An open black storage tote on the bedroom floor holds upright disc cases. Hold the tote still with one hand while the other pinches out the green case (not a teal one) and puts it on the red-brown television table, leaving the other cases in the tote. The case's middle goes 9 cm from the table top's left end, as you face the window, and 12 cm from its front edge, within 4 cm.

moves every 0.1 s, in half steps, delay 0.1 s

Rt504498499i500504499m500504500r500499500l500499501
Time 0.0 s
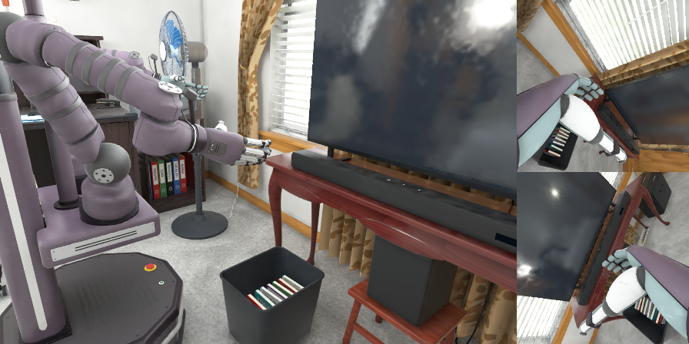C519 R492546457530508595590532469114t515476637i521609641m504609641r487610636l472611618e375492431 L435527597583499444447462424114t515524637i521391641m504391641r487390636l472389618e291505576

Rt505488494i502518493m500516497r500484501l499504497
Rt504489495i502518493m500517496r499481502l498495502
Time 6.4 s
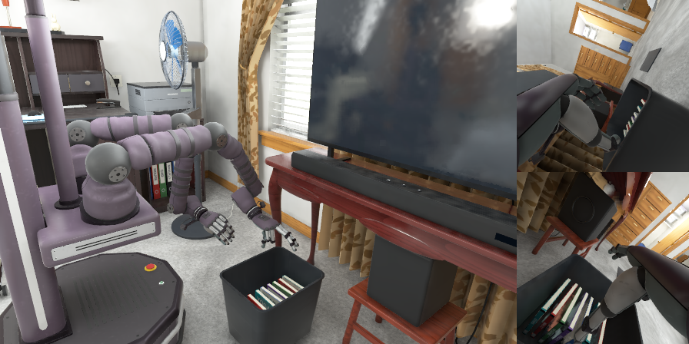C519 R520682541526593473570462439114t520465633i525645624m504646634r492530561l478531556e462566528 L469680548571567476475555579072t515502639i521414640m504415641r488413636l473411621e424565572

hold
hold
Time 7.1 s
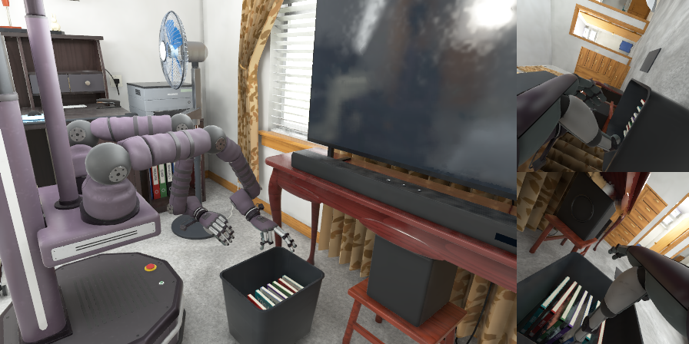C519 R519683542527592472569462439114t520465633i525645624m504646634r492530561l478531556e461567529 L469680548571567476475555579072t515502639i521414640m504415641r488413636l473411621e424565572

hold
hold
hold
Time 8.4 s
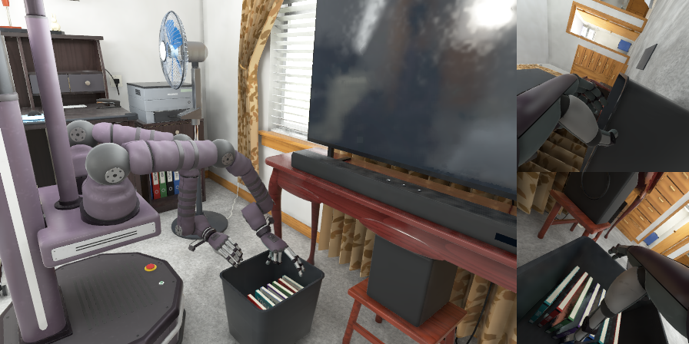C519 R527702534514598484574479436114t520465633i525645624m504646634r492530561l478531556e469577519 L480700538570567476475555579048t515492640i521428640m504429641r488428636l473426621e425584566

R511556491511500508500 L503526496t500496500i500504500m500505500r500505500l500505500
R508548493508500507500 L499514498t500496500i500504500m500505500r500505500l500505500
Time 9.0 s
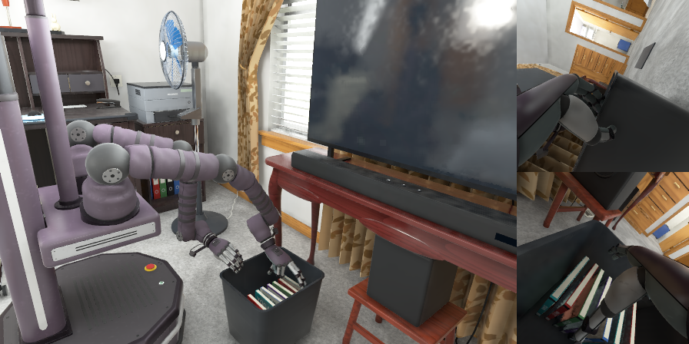C519 R529714533508599491575488435114t520465633i525645624m504646634r492530561l478531556e471588514 L480705537571567476475555579031t515484640i521436640m504439641r488438636l473436621e424590566

Lt500495500i500504500m500505500r500505500l500505500
Lt500495500i500504500m500505500r500505500l500505500
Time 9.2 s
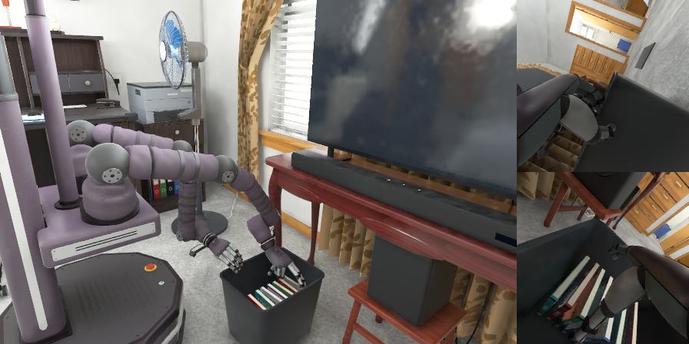C519 R529715533508599491575488434114t520465632i525645624m504646634r492530561l478531556e471589513 L480705537571567476475555579024t515480640i521439640m504443641r488442636l473440621e424590566

Lt500495500i500504500m500505500r500505500l500505500
Lt500495500i500504500m500505500r500505500l500505500
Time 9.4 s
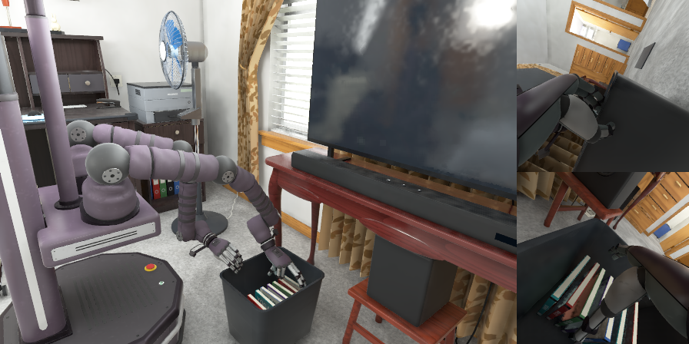C519 R529715533508599491575488434114t520465632i525645624m504646634r492530561l478531556e471590513 L480705537571567476475555579019t515478640i521441640m504446641r488444636l473442621e424590566

Lt500495500i500504500m500506500r500505500l500505500
Lt500495500i500504500m500506500r500505500l500505500
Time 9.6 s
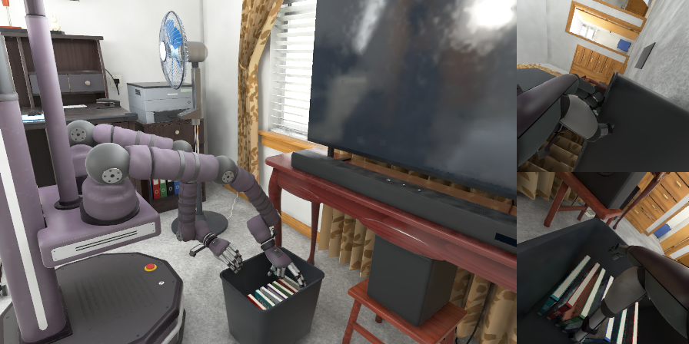C519 R529715533508599491575488434114t520465632i525645624m504646634r492530561l478531556e471590513 L480705537570567476475555579013t515474640i521444640m504449641r488448636l473446621e424590566

Lt500495500i500504500r500505500l500505500
Lt500495500i500504500r500501500
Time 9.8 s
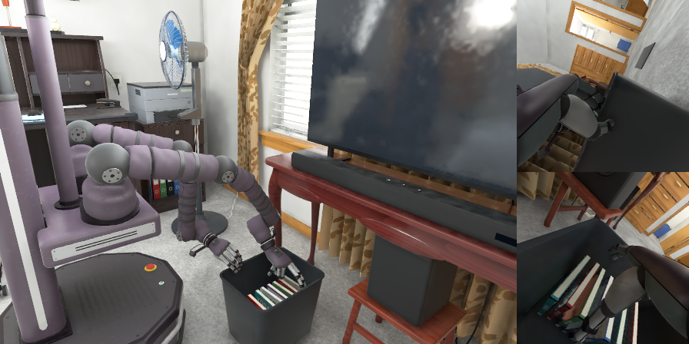C519 R529715533508599491575488434114t520465632i525645624m504646634r492530561l478531556e471590513 L480705537571567476475555579006t515471640i521447640m504453641r487451637l473450621e424590566

R500504500 Lt499500500i500504500m500501499
R499522498 Li500504500
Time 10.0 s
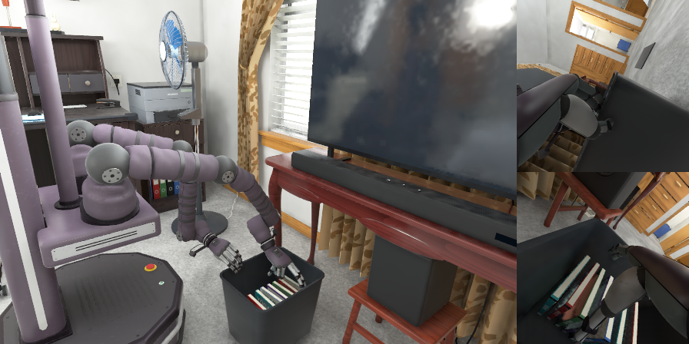C519 R529715533508599491575488434114t520465632i525645624m504646634r492530561l478531556e471590513 L480705537570567476475555579005t515470640i521449640m504453641r487450637l473451621e424590566

R497540499 L500498500i500504500
R497552499 Lt500496499i500500499r500502499l500503500
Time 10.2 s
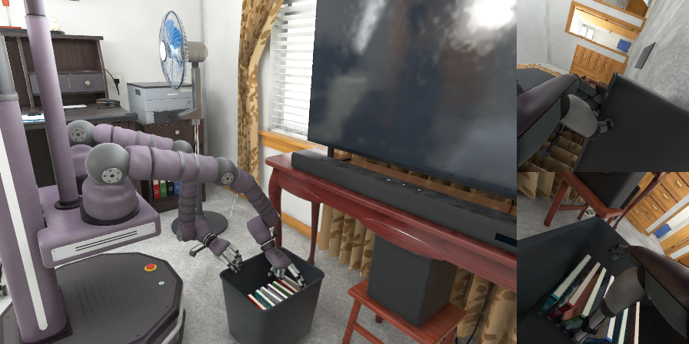C519 R529717533508599491575488434114t520465632i525645624m504646634r492530561l478531556e471591513 L480705537570567476475555579004t515471640i521451641m504452641r487450637l473452621e424590566

R498554501 Lt501491498i500501499m500503499
R498548501 Lt501488497i499503498m500504498
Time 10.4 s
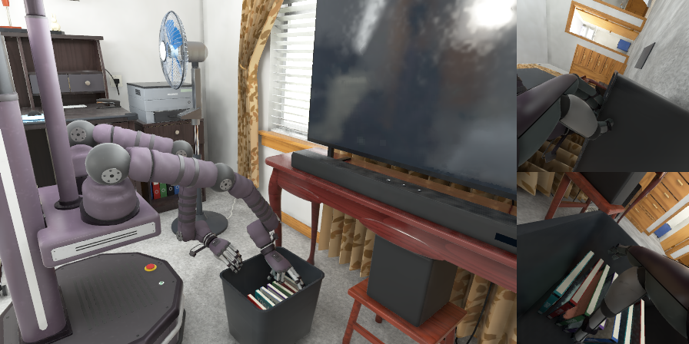C519 R529723533508599491575488434114t520465632i525645624m504646634r492530561l478531556e468599512 L480705537570567476475555579003t515470640i521451640m504453641r487451636l473454621e424590566

R499538498 Lt501488497i499505498r501503499
Lm500504498
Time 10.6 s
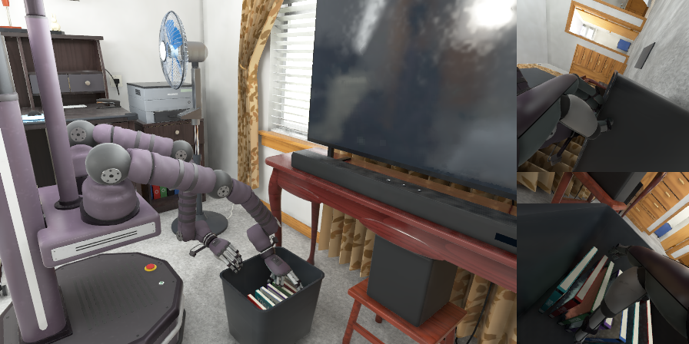C519 R529727533508599491575488434114t520465632i525645624m504646634r492530561l478531556e467604512 L480705537570567476475555580001t515469639i520451640m504453641r487450637l473454621e424590566

hold
R500500500
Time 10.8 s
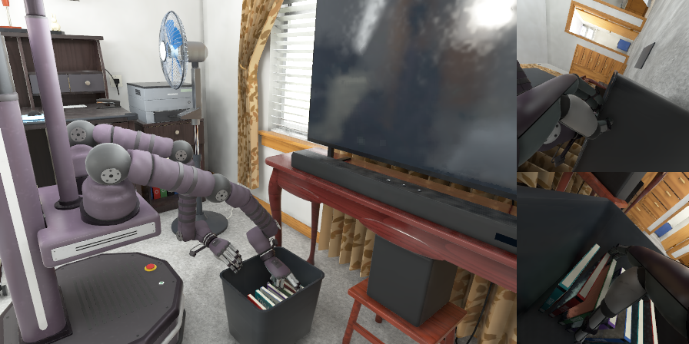C519 R529728533508599491575488434114t520465632i525645624m504646634r492530561l478531556e466605511 L480705537570567476475555580001t515469639i520452640m504453641r488451637l473454621e424590566

hold
hold
Rt500503502m500495503
